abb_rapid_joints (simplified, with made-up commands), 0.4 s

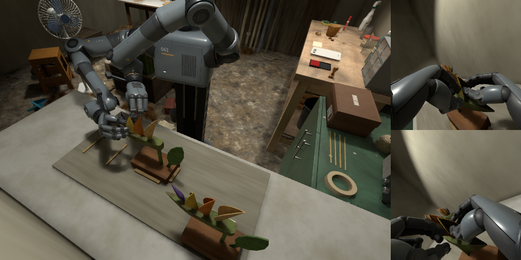R joints 45 77 -68 124 69 23 85, 533 -48 201, -11 99 1, 99 11 13, 9, tips 17 36 123, 25 61 125, 6 61 124, -13 42 60. L joints 140 16 -110 99 -96 95 -30, 487 -45 211, 55 16 -82, -55 -67 -50, 14, tips 17 -31 123, 25 -61 124, 6 -62 124, -13 -40 67. Torso joints 612. Base. Camera 935 305 691, -68 -18 -71, -29 96 4
T_ROB_R: MoveAbsJ [44.8,77.1,-68.2,124.1,69.4,23.1,85.5], v10, fine, tool0;
T_ROB_R: g_MoveTo 8.6;
T_ROB_R: Set_thumb [17.2,35.8,122.5];
T_ROB_R: Set_index [24.8,60.9,124.7];
T_ROB_R: Set_middle [5.6,60.8,124.2];
T_ROB_R: Set_ring [-13.4,42.0,60.1];
T_ROB_L: MoveAbsJ [139.5,16.4,-110.0,99.0,-96.1,94.9,-29.5], v10, fine, tool0;
T_ROB_L: g_MoveTo 13.9;
T_ROB_L: Set_thumb [17.2,-31.3,123.2];
T_ROB_L: Set_index [24.8,-61.2,124.2];
T_ROB_L: Set_middle [5.6,-62.3,124.4];
T_ROB_L: Set_ring [-13.1,-40.5,66.7];
Set_torso [611.9];
Set_base [0.0,0.0,0.0];

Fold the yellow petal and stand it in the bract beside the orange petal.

T_ROB_R: MoveAbsJ [44.8,77.3,-68.2,124.2,69.3,23.2,85.7], v10, fine, tool0;
T_ROB_R: g_MoveTo 20.6;
T_ROB_R: Set_thumb [17.0,24.3,124.2];
T_ROB_R: Set_index [25.2,61.9,124.8];
T_ROB_R: Set_middle [5.6,61.7,124.2];
T_ROB_R: Set_ring [-13.4,40.9,66.3];
T_ROB_L: MoveAbsJ [139.7,16.4,-109.7,99.5,-95.9,95.1,-29.1], v10, fine, tool0;
T_ROB_L: g_MoveTo 14.9;
T_ROB_L: Set_thumb [17.2,-31.1,123.2];
T_ROB_L: Set_index [24.8,-62.7,124.6];
T_ROB_L: Set_middle [5.6,-62.3,124.3];
T_ROB_L: Set_ring [-13.3,-40.5,66.8];
